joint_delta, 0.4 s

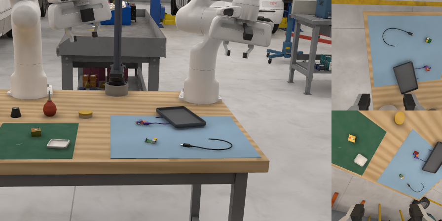R joints 101 -11 -69 125 -4 53 -182, 521 -78 1191, 2 16 -99, -59 80 12, 64. L joints 27 -24 -36 148 -9 47 -180, 484 412 1146, 10 -12 -99, 3 -99 12, 47. Camera 1999 95 1425, -95 6 -30, 5 100 4

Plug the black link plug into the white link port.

R530594471490624460569476 L504556515474588498671484
